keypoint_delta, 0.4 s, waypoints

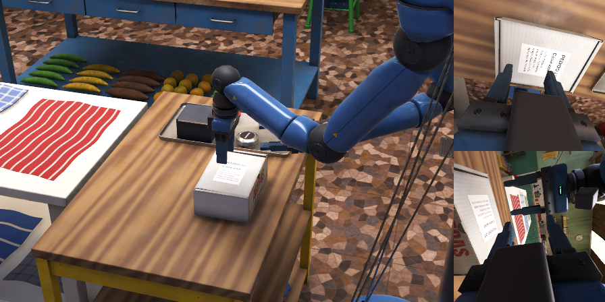R 90 975 1643, -100 6 3, -6 -100 0, 57. L -16 1016 1622, -2 100 0, 27 0 96, 57. Base. Camera 1184, -1 53 85, 100 1 0

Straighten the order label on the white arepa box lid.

done
